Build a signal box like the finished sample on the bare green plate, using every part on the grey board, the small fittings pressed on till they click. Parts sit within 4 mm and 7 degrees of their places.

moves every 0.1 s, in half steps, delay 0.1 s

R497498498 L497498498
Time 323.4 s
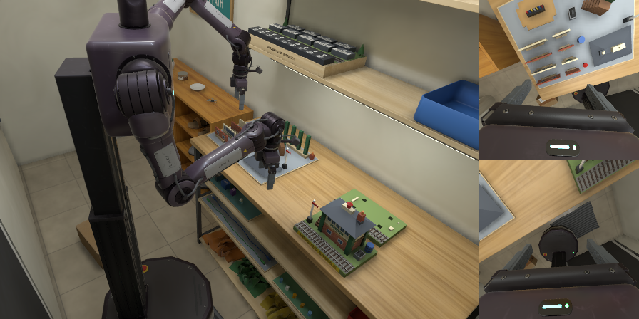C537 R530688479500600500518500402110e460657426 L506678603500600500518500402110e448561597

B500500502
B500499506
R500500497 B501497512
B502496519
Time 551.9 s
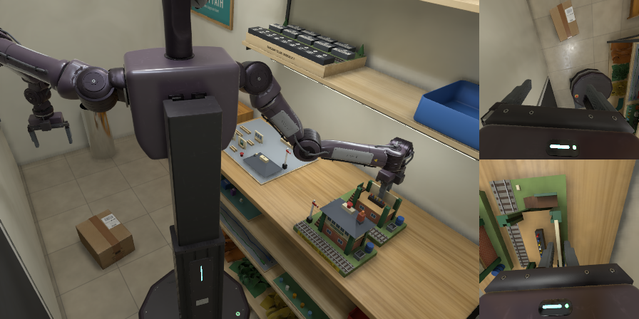C537 R648712488502600498580499560020e564656486 L322696528500600500595500530110e335578471

R500462503500502500500
R498458510499504499500
R493466525502510496500
R487478548502520493500
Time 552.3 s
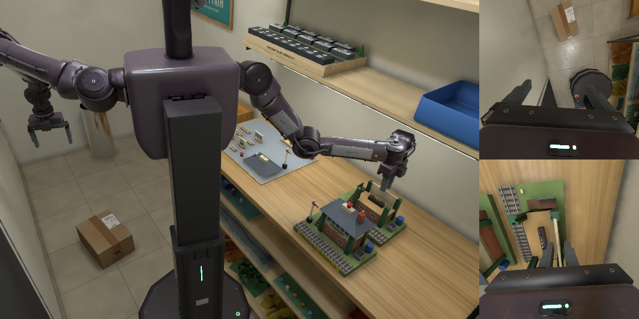C537 R648704491504600498583498556020e563657492 L322696528500600500595500530110e335578471

R482488566502528490500
R477494575503532489500
R475498577506534489500
R473500577509536489500
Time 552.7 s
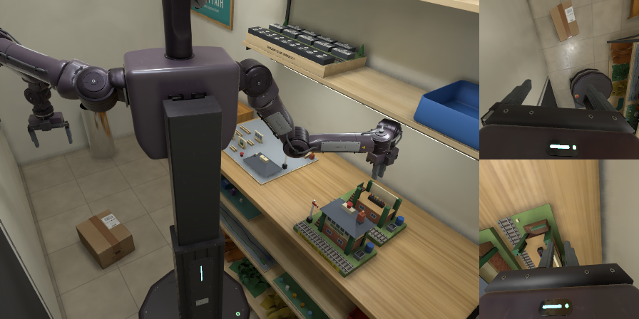C537 R642702510513599499594488532020e554663499 L322696528500600500595500530110e335578471

R473502574510534491500
R471504572510534491500
R470506571512534492500
R466506569513534493500
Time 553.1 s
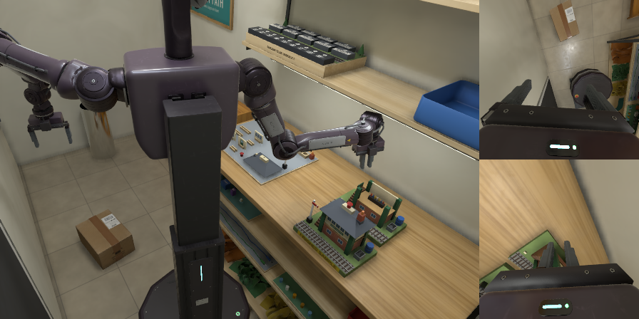C537 R636703524520598502598480508020e545668502 L322696528500600500595500530110e335578471

R465506568514532495500
R463506566516532496500
R462506565516534496500
R460504563517534498500
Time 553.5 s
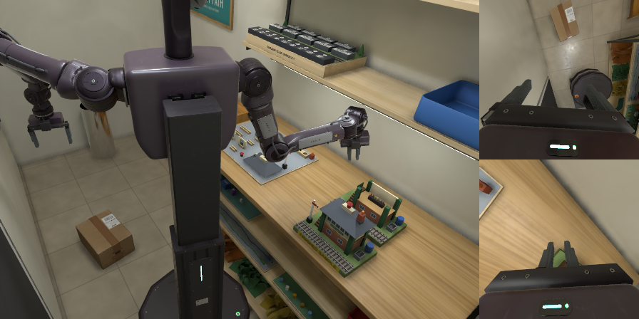C537 R627705541525597507595478477020e537672502 L322696528500600500595500530110e335578471

R458504560517532501500
R456506559517532501500
R455506558517532504500
R454506556517532506500
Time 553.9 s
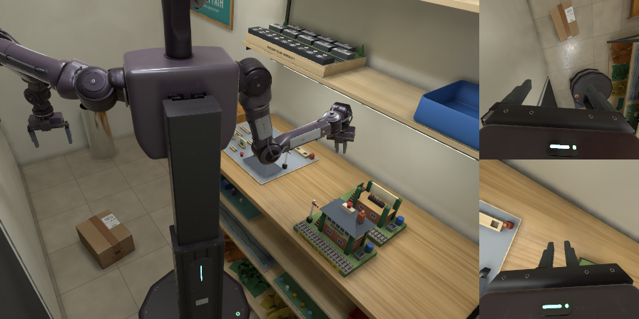C537 R618706553526596513587483454020e530674502 L322696528500600500595500530110e335578471

R451506556517534506500
R448506553515534508500
R447506551514532509500
R445506550512532510500
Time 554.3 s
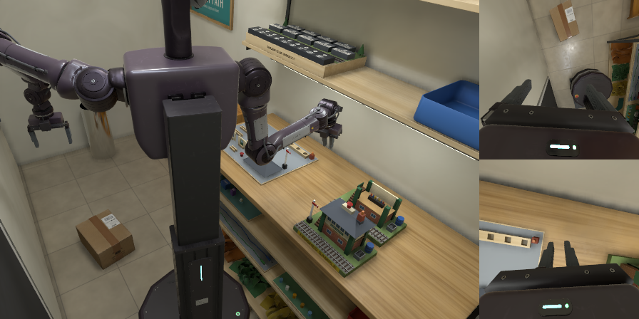C537 R605707567524596518571495429020e525675501 L322696528500600500595500530110e335578471

R444506549514532512500
R443506547514532512500
R441506546514532512500
R439506545514532512500
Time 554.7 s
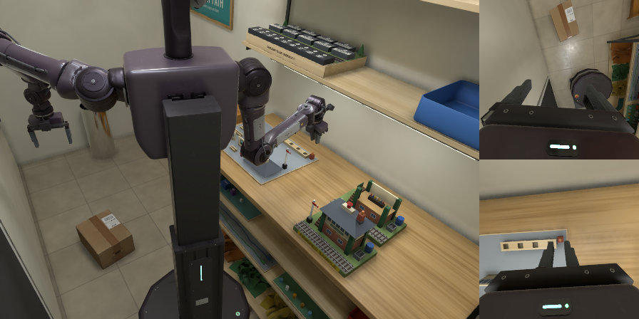C537 R594709577520596521553507416020e521675502 L322696528500600500595500530110e335578471

R437504544511532512500
R437506541511532512500
R435506541511532515500
R433506540509532516500
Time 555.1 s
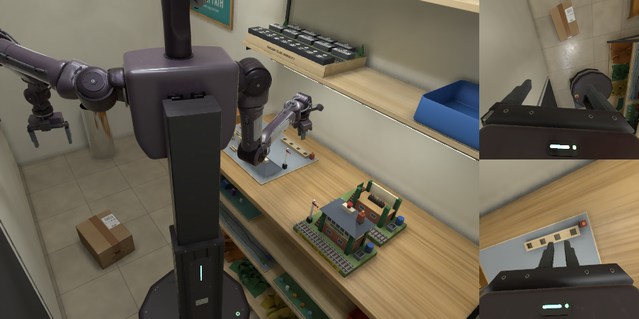C537 R579710586517596524529519406020e518676501 L322696528500600500595500530110e335578470

R432506538508532514500
R430506537506534516500
R429506535504534516500
R426506535502532517500
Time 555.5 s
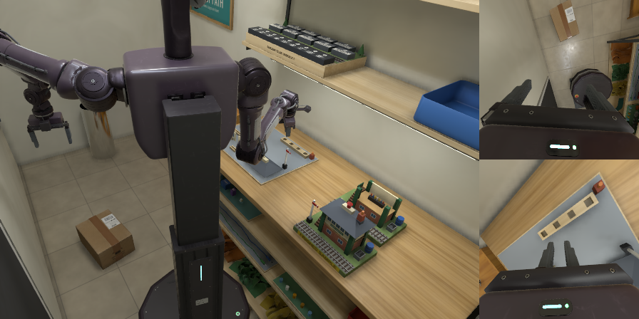C537 R563712595512596525501525403020e517675502 L321696528500600500595500530110e335578470

R425506534499532517500
R424506532499532517500
R424508529498534515500
R421506529497534514500
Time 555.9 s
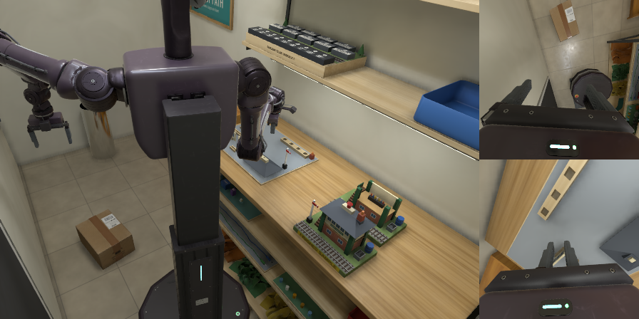C537 R546713602506597521474522406020e517675507 L321696528500600500595500530110e335578470

R421506529494532514500
R420506528492532512500
R418506526491534511500
R417506525490534509500
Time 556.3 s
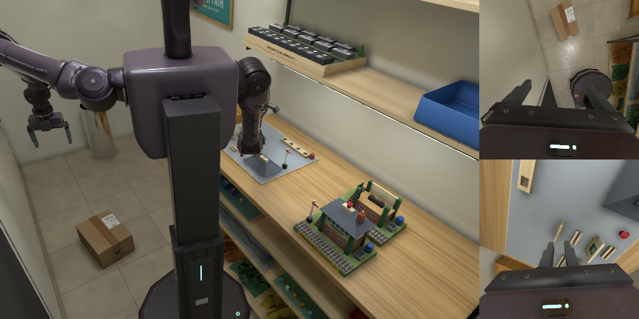C537 R527715609502599514449514415020e517673515 L321696528500600500595500530110e335578470

R415506526490534509500
R414506525490534507500
R417506522488532505500
R424506521489530502500
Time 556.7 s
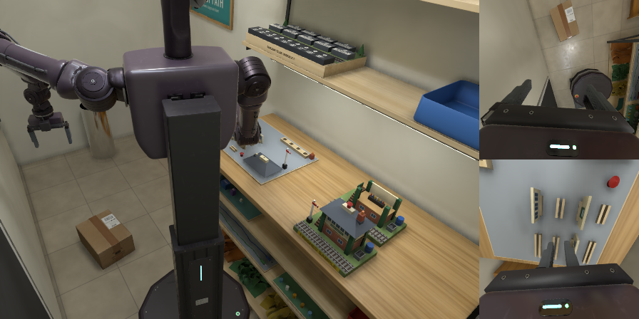C537 R508717615500600506428504431020e513669526 L321696528500600500595500530110e335578470

R436506516491526502500
R456508511494518500500
R474510505497510500500
R489510502499504501500
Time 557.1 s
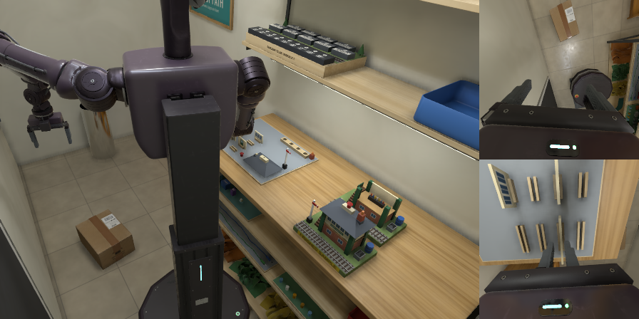C537 R497719618501600500418501442020e507665532 L321696528500600500595500530110e335578470

R499506499
hold
R503500497
R501500499
hold
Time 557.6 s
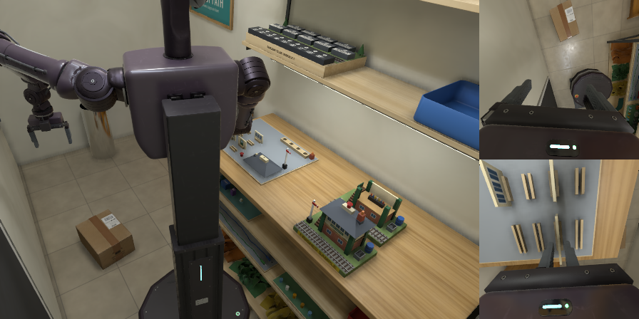C537 R497720618500600500418500443020e506664533 L321696528500600500595500530110e335578470

R503506500
R504518499500502500500e492500497
R503528497e487500495
R503532497
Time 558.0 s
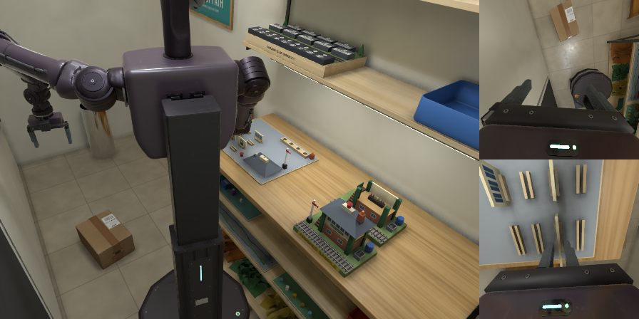C537 R497724618500600499418500443020e504665532 L321696528500600500595500530110e335578470

R503528500
R501520499
R503510497
hold
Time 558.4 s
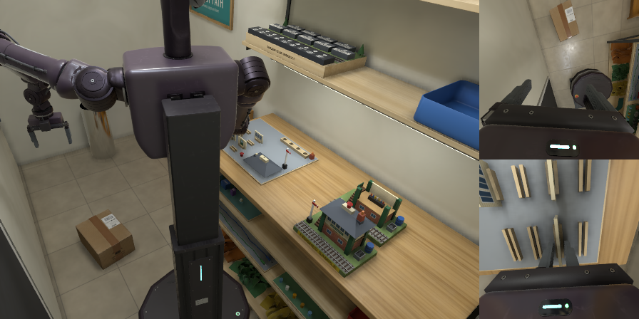C537 R497729618500600500418500443020e502664532 L321696528500600500595500530110e335578470

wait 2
R501498499
hold
R503498500
R506498500
hold
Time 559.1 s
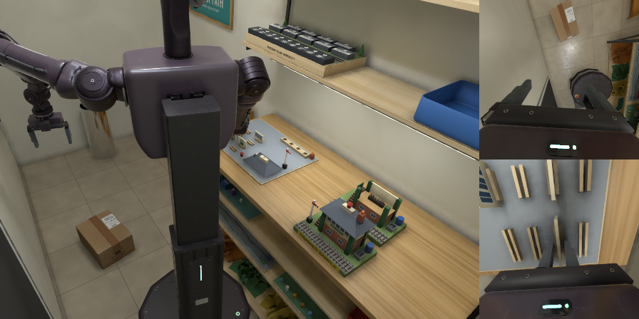C537 R497729618500600500418500443020e502664532 L321696528500600500595500530110e335578470

hold
hold
R503498497501500501480
hold
R500500497500500500500
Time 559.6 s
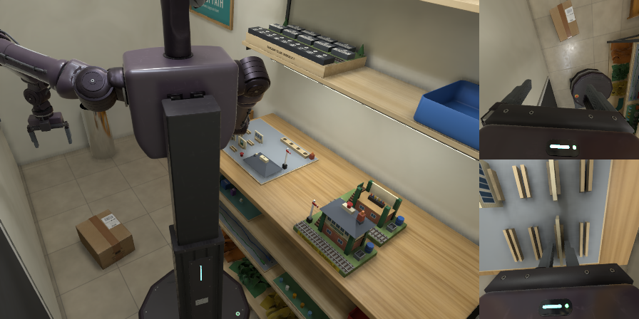C537 R497729618500600500418500443020e502665531 L321696528500600500595500530110e335578470

hold
R503498500
hold
R504490499
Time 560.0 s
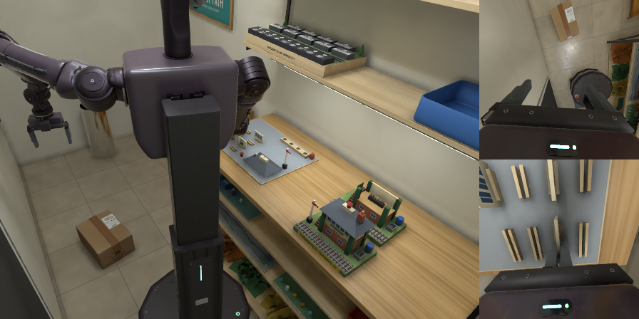C537 R497729618500600500418500443004e502664532 L321696528500600500595500530110e335578470

R503476497
R513468493500494500500
R529468484500482500500
R548474472500474500500
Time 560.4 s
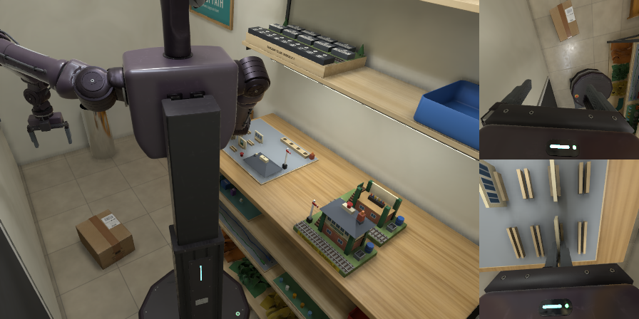C537 R499724617500600500420500440004e507666530 L321696528500600500595500530110e335578470

R565484459500470500500
R578492452500468500500
R584496450500468500500
R586498449499468501500
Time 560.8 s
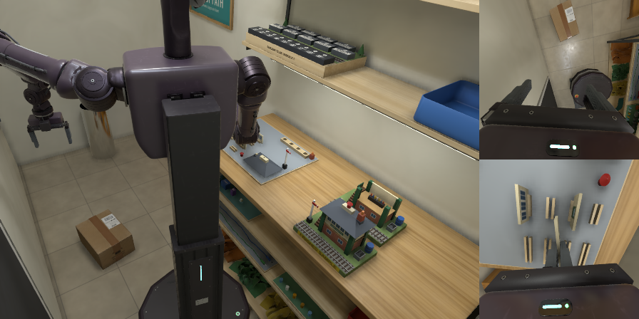C537 R514720609500600501436501423004e516671519 L321696528500600500595500530110e335578470

R587500447499468501500
R584502447500468500500
R580504451500468497500
R571508459499468499500
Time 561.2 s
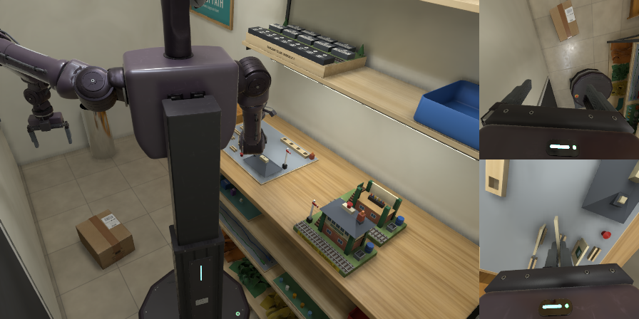C537 R532721597500600501457500410004e520674509 L321696528500600500595500530110e335578470

R558516469500468500500
R538518479500472500500
R520516490500480500500
R510512496500488500500
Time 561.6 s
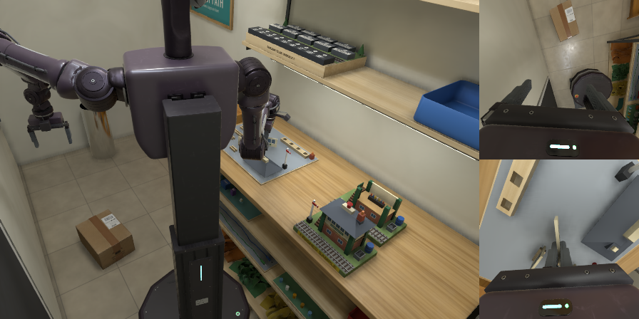C537 R543724591500600500480500402004e519675505 L322696528500600500595500530110e335578470

R504504499500494500500
hold
hold
hold
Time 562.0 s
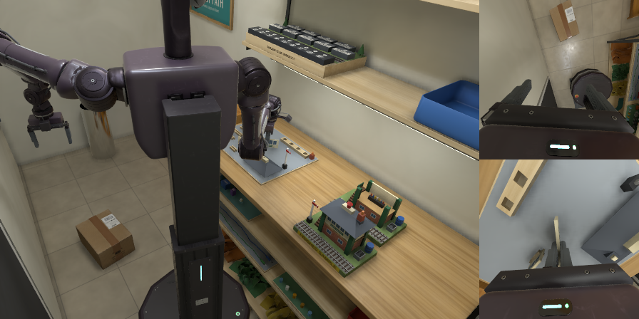C537 R544725591500600500483500401004e519675506 L321696528500600500595500530110e335578470

R501496499 L503494497
R501484499e500484503 L501482499e501484504
R501466499e500466503 L501464499e501468507
R501452499e503456503 L501452499e501456504
R500448497e506458503 L503446497e501454501
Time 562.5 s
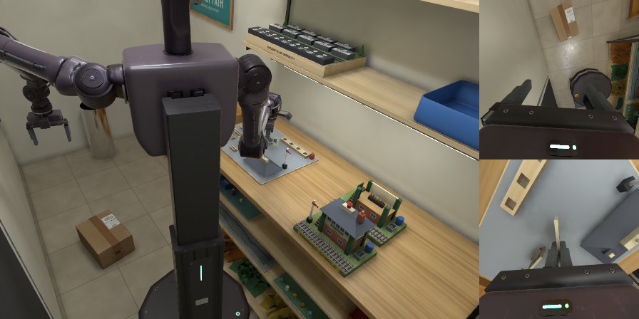C537 R544720592500600500483500402004e519669505 L321690528500600500595500530110e335572470

R501454499e503460503 L503452497e501458504
R501460499e500460503 L503460497e501462507
R501466499e500460503 L500464497e500464508
R501476499e497462503 L501474499e500468511
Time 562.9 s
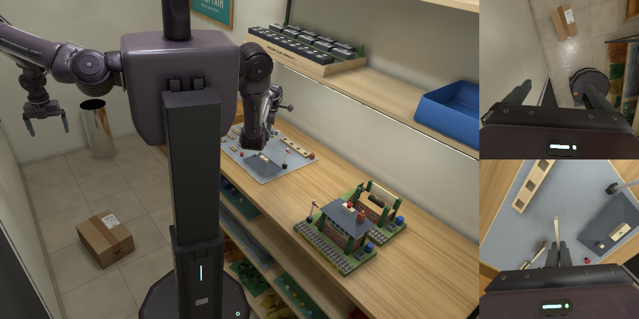C537 R544710591500600500483500402004e519660505 L322680528500600500595500530110e335563470

hold
hold
hold
hold
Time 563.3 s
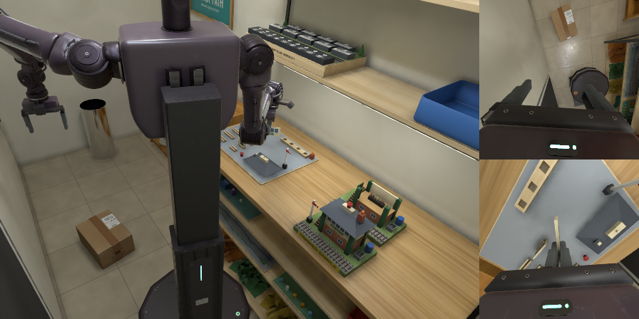C537 R543708591500600500483500402004e519658505 L322679528500600500595500530110e335561470

hold
R516494491501492499500
R532492484504484499500
R549492474506476497500
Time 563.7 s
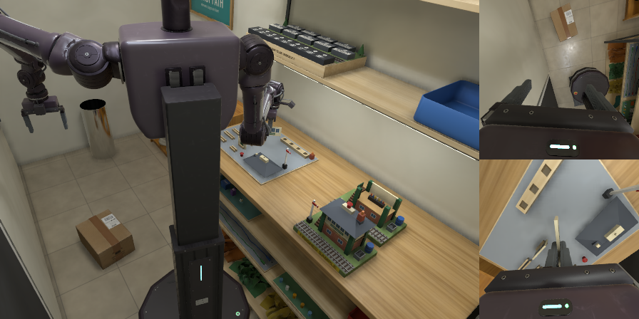C537 R547707590500600502489502401004e519658504 L322679528500600500595500530110e335561470

R562492464509470495500
R568490459507468493500
R569492451506466492500
R570490446506464489500
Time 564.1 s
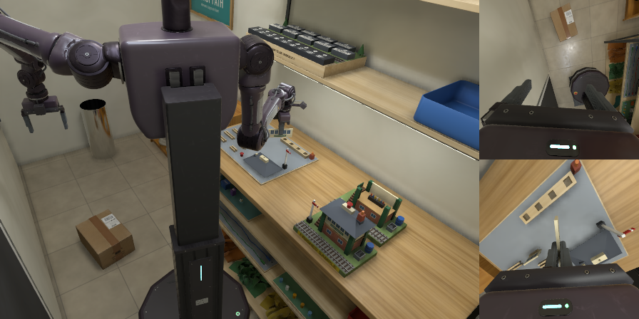C537 R561705581504600508514507401004e516659498 L322678528500600500595500530110e335561470

R568490441503466489500
R566490436500466489500
R568492432502466487500
R567492428499466487500
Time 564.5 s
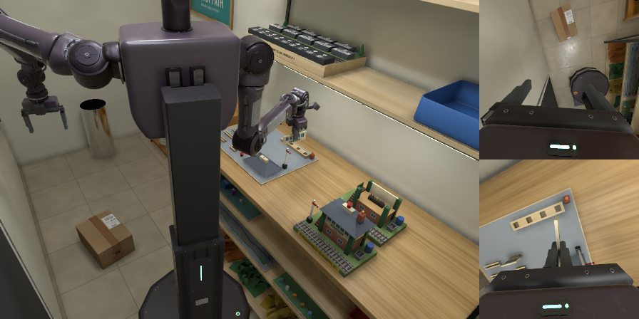C537 R578703565511599512543507410004e512659492 L322679528500600500595500530110e335561470

R566490424496466487500
R566488421496466487500
R563490421493466487500
R562490419491468487500
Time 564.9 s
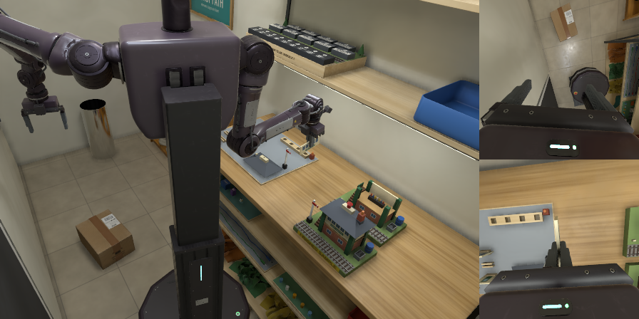C537 R591701548518598512565498424004e509659491 L322679528500600500595500530110e335561471

R560490415489468488500
R560490415489468491500
R557490415489468491500
R553492416486466491500
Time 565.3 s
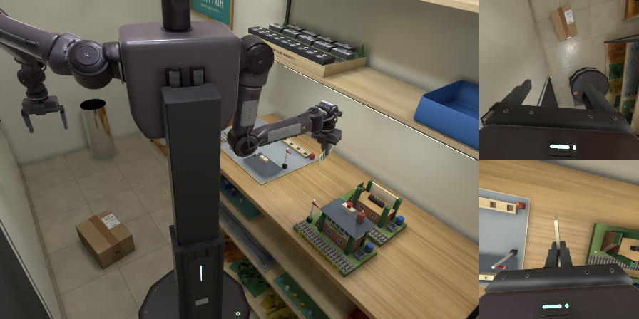C537 R603699532521597510580488441004e509659493 L322678528500600500595500530110e335561471

R553490416485466492500
R552490417486468497500
R549492417486468499500
R546492420486466499500
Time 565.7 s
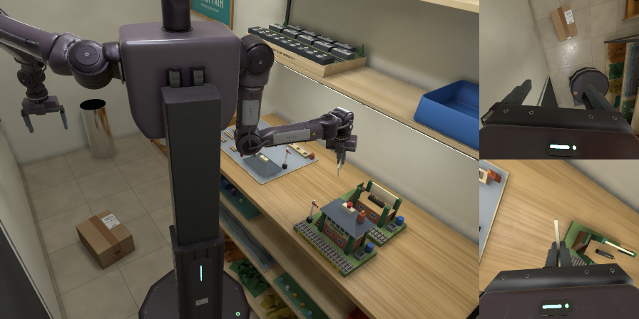C537 R614697514523597505592480465004e516659496 L322678528500600500595500530110e335561471

R544492421486466502500
R540496425487466504500
R537500428487466504500 L500498497
R534500434488466505500
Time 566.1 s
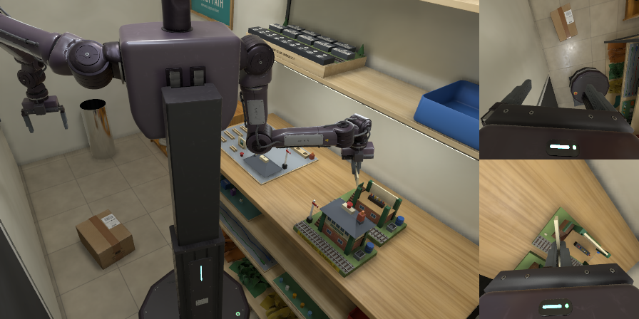C537 R623697498520598501598480493004e526658496 L322678528500600500595500530110e335561471

R532500438490466507500
R529500443491468508500
R525500450493468510500
R522500456495466510500
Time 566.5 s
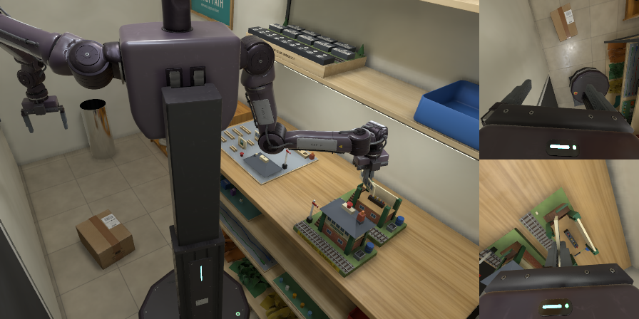C537 R629697485514599499597487520004e538655493 L322678528500600500595500530110e335561471

R519502461497466511500
R515502470497466511500
R512500475498466510500
R509500483500468508500
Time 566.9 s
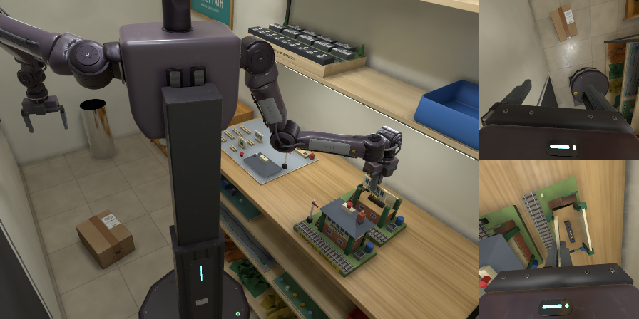C537 R633697478506600499589495545004e547651491 L322678528500600500595500530110e335561471

R506500489500472508500
R503498494500480508500
R502498496501488504500
hold
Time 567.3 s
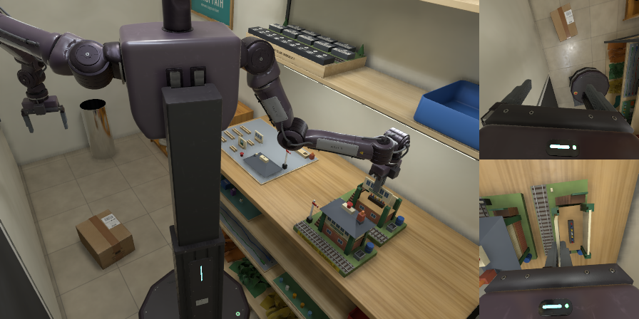C537 R634697477500600500581500559004e551648490 L322678528500600500595500530110e335561471

hold
R499500499500500500500
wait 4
R500500497
hold
hold
R499504499
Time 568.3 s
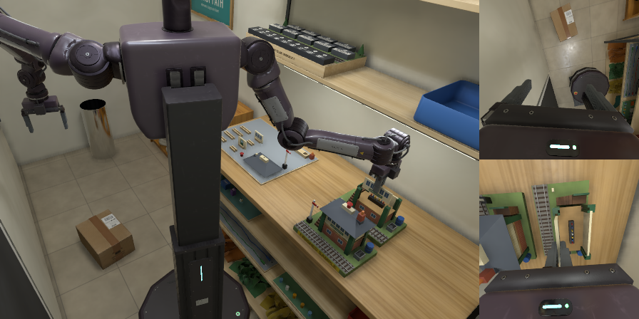C537 R634697477500600500581500559004e551648490 L322678528500600500595500530110e335561471

R497508500501500501500
R499508499
R499506499
R499504499
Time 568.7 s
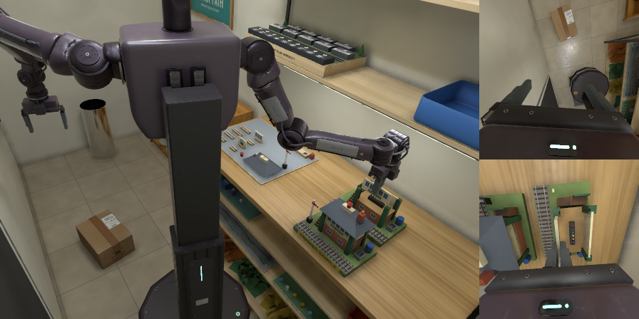C537 R633699477500600501581500559004e551648490 L322678528500600500595500530110e335561471

hold
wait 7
R500502497
R500504497
R500506497
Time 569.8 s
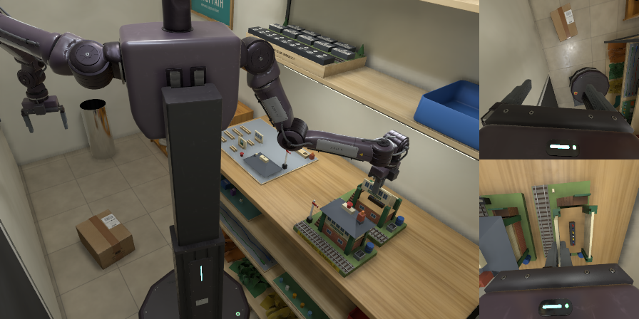C537 R633700477500600501581500559004e551649489 L322678528500600500595500530110e335561471

R501504499
R501504499
R500504497
R499506499
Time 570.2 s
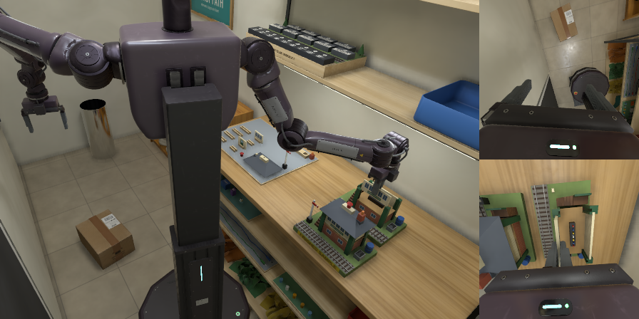C537 R633701477500600501581500559004e551649488 L322678528500600500595500530110e335561471

R499508499
R500506497
hold
hold
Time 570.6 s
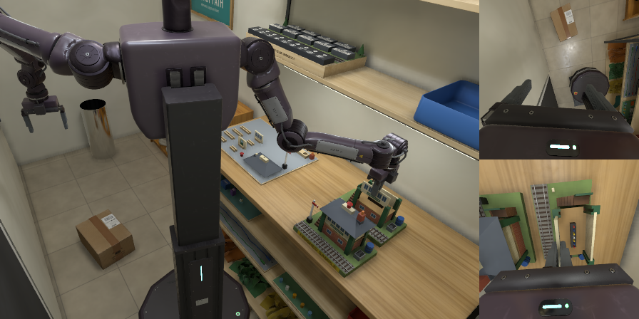C537 R633702477500600501581500559004e550649488 L322678528500600500595500530110e335561471

R500514500
R500528500
R500538497
R500540497
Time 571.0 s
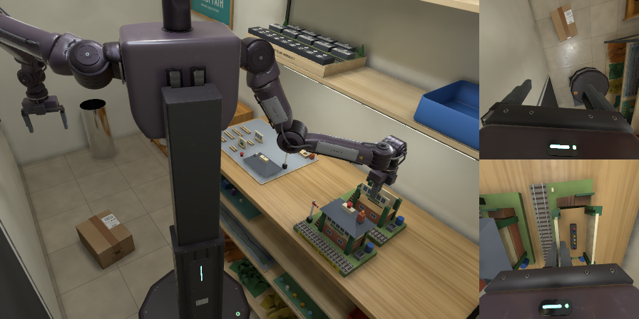C537 R633708477499600501581500559004e550649484 L322678528500600500595500530110e335561471

R500532497
R500518497
R500508497
hold
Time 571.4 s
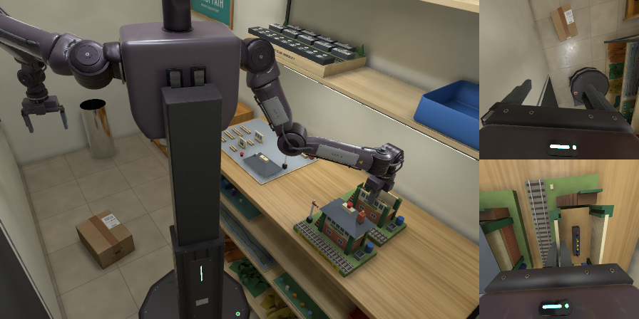C537 R633712477500600500581500559004e549648482 L322678528500600500595500530110e335561471

R499502499500500500500
hold
hold
R501502499501500501516
